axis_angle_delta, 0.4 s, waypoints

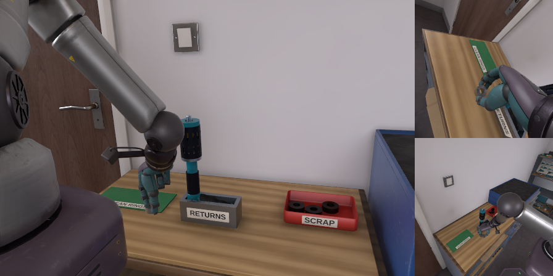R 502 79 91, 1 0 -100, 75 67 0, 24, tips 16 25 124, 24 65 125, 6 64 125, -10 42 56, -22 42 51. Base. Camera -117 -279 466, 90 31 -30, 31 -95 -5

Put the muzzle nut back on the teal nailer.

position: 1.2 -1.0 11.1; rotation: -0.01 0.01 1.00 30.2; gripper: 0.9; thumb: 0.1 1.4 -0.4; index: -0.2 -0.8 -0.2; middle: 0.0 -0.6 -0.2; ring: 0.0 0.1 0.0; little: 0.1 -0.1 0.0
base: -0.1 0.0 0.0
